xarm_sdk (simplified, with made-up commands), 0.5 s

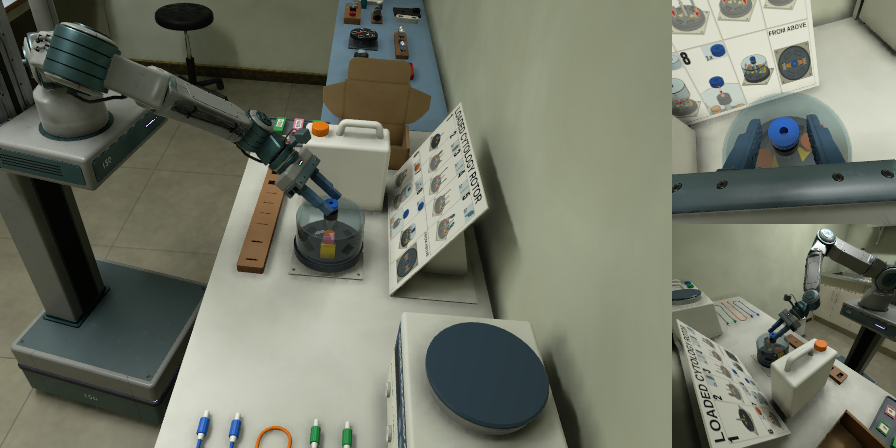R 703 -47 152, 80 -6 -59, -7 -100 0, 46. Base. Camera 903 -927 857, -16 75 -65, 97 25 6
arm.set_servo_cartesian([702.8, -47.2, 151.5, 179.5, -53.8, -3.7])
arm.set_gripper_position(355)
base.move(0.0, 0.0, 0.0)

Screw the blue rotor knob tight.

arm.set_servo_cartesian([703.2, -46.6, 165.7, 174.5, -42.7, 4.5])
